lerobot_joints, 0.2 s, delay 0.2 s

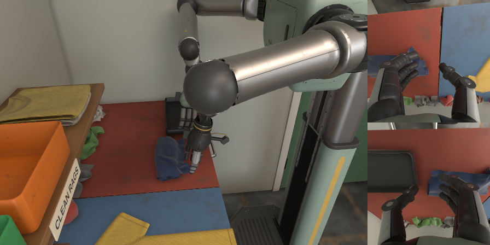R joints 89 37 -115 126 -68 -27 81, 415 -160 897, 20 0 -98, -7 100 -1, 43, tips 0 -31 145, 23 30 147, 0 30 147, -23 30 147. L joints 88 25 -115 122 -68 -28 86, 408 95 888, 21 -2 -98, 15 99 1, 43, tips 0 31 145, 23 -29 147, 0 -30 147, -23 -30 147. Torso joints 811. Base. Camera 477 799 1511, -5 -84 -54, -100 8 -3
{"right_j1.pos": 88.8, "right_j2.pos": 37.3, "right_j3.pos": -115.1, "right_j4.pos": 125.7, "right_j5.pos": -68.1, "right_j6.pos": -27.0, "right_j7.pos": 81.2, "right_grip.pos": 34, "right_thumb_x.pos": 0.0, "right_thumb_y.pos": -31.1, "right_thumb_z.pos": 145.3, "right_index_x.pos": 23.0, "right_index_y.pos": 29.9, "right_index_z.pos": 146.9, "right_middle_x.pos": 0.0, "right_middle_y.pos": 29.8, "right_middle_z.pos": 146.9, "right_ring_x.pos": -23.0, "right_ring_y.pos": 29.7, "right_ring_z.pos": 147.1, "left_j1.pos": 87.7, "left_j2.pos": 25.4, "left_j3.pos": -115.2, "left_j4.pos": 122.5, "left_j5.pos": -68.2, "left_j6.pos": -27.6, "left_j7.pos": 86.0, "left_grip.pos": 34, "left_thumb_x.pos": 0.0, "left_thumb_y.pos": 31.2, "left_thumb_z.pos": 145.4, "left_index_x.pos": 23.0, "left_index_y.pos": -29.5, "left_index_z.pos": 146.9, "left_middle_x.pos": 0.0, "left_middle_y.pos": -29.5, "left_middle_z.pos": 146.7, "left_ring_x.pos": -23.0, "left_ring_y.pos": -29.5, "left_ring_z.pos": 146.9, "t1.pos": 810.6, "forward.pos": 0.0, "left.pos": 0.0, "turn_left.pos": 0.0}

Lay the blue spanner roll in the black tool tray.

{"right_j1.pos": 89.7, "right_j2.pos": 37.6, "right_j3.pos": -116.4, "right_j4.pos": 123.2, "right_j5.pos": -64.8, "right_j6.pos": -24.4, "right_j7.pos": 66.6, "right_grip.pos": 39, "right_thumb_x.pos": 0.0, "right_thumb_y.pos": -34.9, "right_thumb_z.pos": 145.3, "right_index_x.pos": 23.0, "right_index_y.pos": 33.8, "right_index_z.pos": 146.9, "right_middle_x.pos": 0.0, "right_middle_y.pos": 33.7, "right_middle_z.pos": 146.9, "right_ring_x.pos": -23.0, "right_ring_y.pos": 33.6, "right_ring_z.pos": 147.1, "left_j1.pos": 88.2, "left_j2.pos": 25.8, "left_j3.pos": -115.6, "left_j4.pos": 119.9, "left_j5.pos": -65.7, "left_j6.pos": -25.1, "left_j7.pos": 71.5, "left_grip.pos": 39, "left_thumb_x.pos": 0.0, "left_thumb_y.pos": 34.9, "left_thumb_z.pos": 145.4, "left_index_x.pos": 23.0, "left_index_y.pos": -33.5, "left_index_z.pos": 146.9, "left_middle_x.pos": 0.0, "left_middle_y.pos": -33.6, "left_middle_z.pos": 146.7, "left_ring_x.pos": -23.0, "left_ring_y.pos": -33.6, "left_ring_z.pos": 146.9, "t1.pos": 811.8, "forward.pos": 0.2, "left.pos": -0.1, "turn_left.pos": 0.0}
